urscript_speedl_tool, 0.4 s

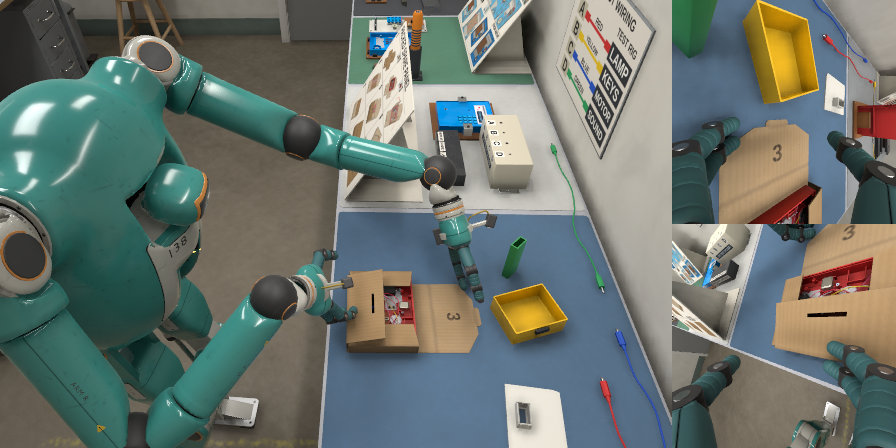R -18 803 619, 41 67 62, 23 58 -78, 93, tips 0 -57 146, 12 54 147, -12 51 147. L 244 827 623, 29 72 -64, -7 -65 -76, 96, tips 0 57 146, 12 -56 147, -12 -57 147. Base. Camera 881, -2 72 70, 100 3 0

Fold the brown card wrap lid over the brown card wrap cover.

speedl(in_tool([0.000, 0.000, 0.000, 0.00, 0.00, 0.00]), a=5) # right
rq_move(48) # right
set_thumb([0.000, 0.000, 0.000]) # right
set_index([0.000, 0.003, -0.002]) # right
set_middle([0.000, 0.008, -0.003]) # right
speedl(in_tool([-0.008, 0.006, -0.008, 0.00, 0.00, 0.00]), a=5) # left
rq_move(63) # left
set_thumb([0.000, 0.000, 0.000]) # left
set_index([0.000, 0.000, 0.000]) # left
set_middle([0.000, 0.003, 0.000]) # left
set_base([0.000, 0.000, 0.000])
